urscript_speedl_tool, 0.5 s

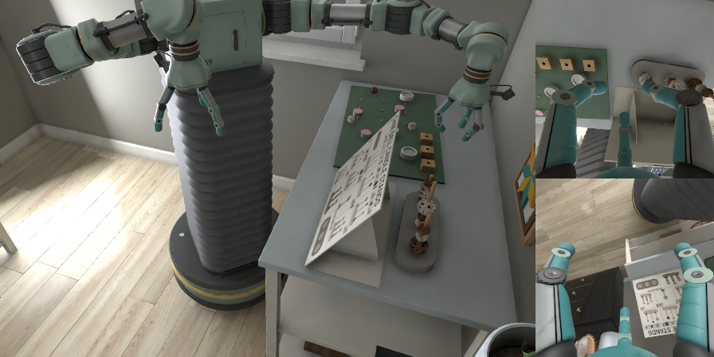R -169 487 789, 0 100 0, 93 0 38, 142, tips 0 -82 147, 71 41 147, -71 41 147. L 512 606 923, 0 100 1, 31 1 -95, 57, tips 0 36 146, 32 -18 146, -32 -18 146. Base. Camera 857, 0 65 76, 100 0 0

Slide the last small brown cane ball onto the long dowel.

speedl(in_tool([0.001, 0.000, 0.000, 0.00, 0.00, 0.00]), a=5) # right
rq_move(0) # right
set_thumb([0.000, 0.000, 0.000]) # right
set_index([0.000, 0.000, 0.000]) # right
set_middle([0.000, 0.000, 0.000]) # right
speedl(in_tool([0.000, -0.001, 0.000, 0.00, 0.00, 0.00]), a=5) # left
rq_move(153) # left
set_thumb([0.000, 0.000, 0.000]) # left
set_index([0.000, 0.000, 0.000]) # left
set_middle([0.000, 0.000, 0.000]) # left
set_base([-0.073, -0.019, 0.607])
